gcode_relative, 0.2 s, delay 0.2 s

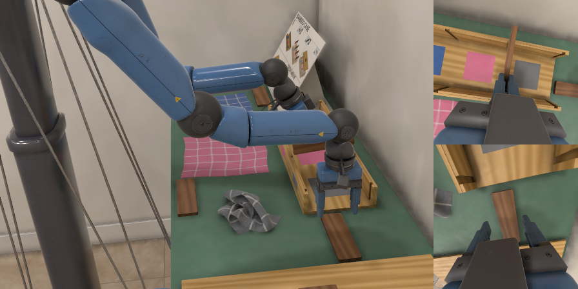R 588 -165 68, 0 0 -100, 100 0 0, 71. L 592 105 129, 49 0 -87, 0 -100 0, 9. Base. Camera 280 -1188 825, 3 88 -47, 100 -7 -7

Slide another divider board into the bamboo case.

T1 G91 G1 X0.6 Y1.0 Z-17.1
T2 G91 G1 X-1.9 Y0.4 Z-6.7 A0.0 B0.3 C0.0 S0.0
